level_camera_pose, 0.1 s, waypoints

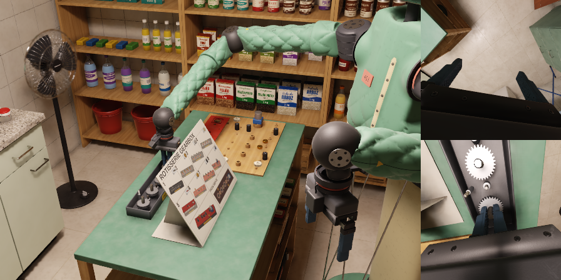R -205 1070 1661, 0 100 0, -95 0 31, 11. L 215 649 730, 0 100 0, 33 0 -94, 110. Base. Camera 1135, -1 50 86, 100 3 0
R449767665500600500405500531011 L554662432500600500533500406110 B500500500

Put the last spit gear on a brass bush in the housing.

R449768665500600500405500531000
